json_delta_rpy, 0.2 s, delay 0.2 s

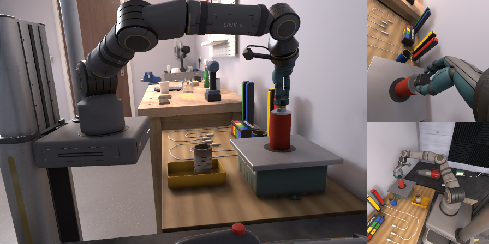R 576 -59 243, 0 0 -100, 47 88 0, 36, tips 14 14 105, 18 63 106, 4 63 105. Base. Camera 334 -767 365, -4 97 -24, 100 2 -5

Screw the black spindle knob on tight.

{"arm": {"position": {"x": 0.6, "y": -0.5, "z": -0.6}, "rotation": {"roll": 0.0, "pitch": -0.4, "yaw": 0.2}, "grip": 0.21, "thumb": {"thumb_x": 1.0, "thumb_y": 6.1, "thumb_z": -1.0}, "index": {"index_x": 0.0, "index_y": -4.0, "index_z": 0.0}, "middle": {"middle_x": -0.2, "middle_y": -1.9, "middle_z": 0.0}}}
